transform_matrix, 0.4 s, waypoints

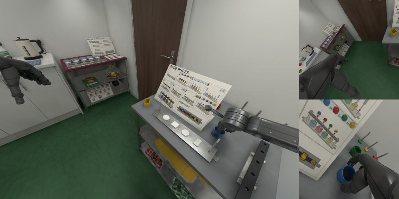R 424 -437 37, 0 0 -100, 57 -82 0, 68, tips 15 5 125, 23 88 126, 6 89 125, -10 40 66, -21 39 60. L 472 369 324, 0 0 -100, -100 0 0, 96, tips 15 12 123, 21 -106 124, 4 -106 125, -13 -107 122, -28 -104 102. Base. Head -6 33. Camera 134 -9 525, 78 -8 -62, -10 -100 1
right matrix: 0.823 0.568 -0.002 0.424 0.568 -0.823 0.000 -0.437 -0.002 -0.001 -1.000 0.037; gripper: 0.068; thumb: 0.015 0.005 0.125; index: 0.023 0.088 0.126; middle: 0.006 0.089 0.125; ring: -0.010 0.040 0.066; little: -0.021 0.039 0.060
left matrix: 0.000 -1.000 -0.002 0.472 -1.000 0.000 0.000 0.369 0.000 0.002 -1.000 0.324; gripper: 0.096; thumb: 0.015 0.012 0.123; index: 0.021 -0.106 0.124; middle: 0.004 -0.106 0.125; ring: -0.013 -0.107 0.122; little: -0.028 -0.104 0.102
base: 0.000 0.000 0.000
head: -0.097 0.568

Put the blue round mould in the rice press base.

right matrix: 0.823 0.568 -0.001 0.424 0.568 -0.823 -0.001 -0.437 -0.001 0.000 -1.000 0.037; gripper: 0.049; thumb: 0.015 0.017 0.125; index: 0.023 0.077 0.126; middle: 0.006 0.077 0.125; ring: -0.010 0.041 0.066
left matrix: 0.001 -1.000 -0.001 0.472 -1.000 -0.001 -0.001 0.370 0.001 0.001 -1.000 0.324
